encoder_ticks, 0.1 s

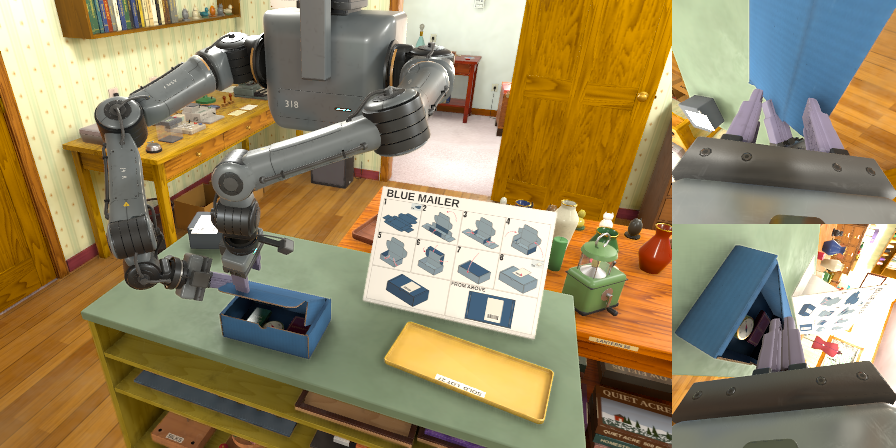R joints 73 27 -114 69 -59 60 64, 377 -97 118, -65 61 -45, -56 1 83, 4. L joints 88 7 -109 81 -66 25 79, 414 -33 179, -36 -19 -91, 93 2 -37, 49. Torso joints 755. Base. Camera 1139 438 763, -82 -31 -47, -35 94 1
2879,2350,751,2833,1374,2726,2771,4,3053,2131,812,2966,1295,2333,2942,49,755,0,0,2048

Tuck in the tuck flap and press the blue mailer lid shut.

2878,2355,754,2835,1379,2725,2766,0,3029,2120,796,2938,1308,2324,2926,50,755,0,0,2048
